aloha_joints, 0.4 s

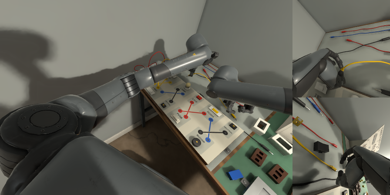R joints 89 47 -102 98 75 -108 122, 567 -236 855, -35 -29 -89, 48 -87 9, 10, tips 17 28 108, 26 65 109, 6 44 75, -13 40 67. L joints 60 19 -41 70 36 -85 57, 716 27 877, -20 -13 -97, -96 -17 22, 0, tips 17 -35 108, 25 -57 109, 6 -45 63, -14 -43 56. Torso joints 580. Base. Head 28 52. Camera 132 15 1331, 53 30 -79, 47 -88 -2
[1.045, 0.336, -0.710, 1.216, 0.625, -1.482, 0.994, 0.00, 0.017, -0.035, 0.108, 0.025, -0.057, 0.109, 0.006, -0.045, 0.063, -0.014, -0.043, 0.056, 1.559, 0.818, -1.775, 1.718, 1.311, -1.893, 2.134, 0.10, 0.017, 0.028, 0.108, 0.026, 0.065, 0.109, 0.006, 0.044, 0.075, -0.013, 0.040, 0.067, 0.580, 0.000, 0.000, 0.000, 0.490, 0.908]

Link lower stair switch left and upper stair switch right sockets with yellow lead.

[1.045, 0.335, -0.711, 1.216, 0.625, -1.482, 0.995, 0.00, 0.019, -0.040, 0.106, 0.025, -0.052, 0.106, 0.006, -0.045, 0.063, -0.013, -0.042, 0.057, 1.605, 0.638, -1.931, 1.531, 1.400, -1.886, 2.039, 0.10, 0.017, 0.028, 0.108, 0.025, 0.065, 0.109, 0.006, 0.044, 0.076, -0.013, 0.041, 0.067, 0.581, 0.000, 0.000, 0.000, 0.489, 0.908]
